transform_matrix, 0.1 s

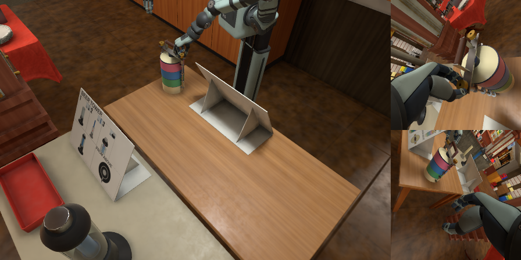R 463 -301 282, 0 1 -100, 57 82 1, 41, tips 13 13 105, 20 66 105, 5 66 105, -8 34 55. L 479 140 257, 2 1 -100, -93 37 -2, 16, tips 13 -23 105, 20 -53 105, 5 -50 105, -9 -36 46. Base. Camera 929 1106 979, -31 -55 -77, -89 46 2
right matrix: -0.823 0.568 0.001 0.463 0.568 0.823 0.011 -0.301 0.006 0.010 -1.000 0.282; gripper: 0.041; thumb: 0.013 0.013 0.105; index: 0.020 0.066 0.105; middle: 0.005 0.066 0.105; ring: -0.008 0.034 0.055
left matrix: -0.373 -0.927 0.020 0.479 -0.928 0.374 0.007 0.140 -0.014 -0.015 -1.000 0.257; gripper: 0.016; thumb: 0.013 -0.023 0.105; index: 0.020 -0.053 0.105; middle: 0.005 -0.050 0.105; ring: -0.009 -0.036 0.046
base: 0.000 0.000 0.000

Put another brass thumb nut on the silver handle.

right matrix: -0.823 0.568 0.000 0.463 0.568 0.823 0.010 -0.301 0.006 0.008 -1.000 0.282; thumb: 0.013 0.012 0.105
left matrix: -0.373 -0.927 0.019 0.480 -0.928 0.374 0.008 0.139 -0.014 -0.015 -1.000 0.261; gripper: 0.001; thumb: 0.014 -0.037 0.101; index: 0.019 -0.045 0.102; middle: 0.005 -0.045 0.103
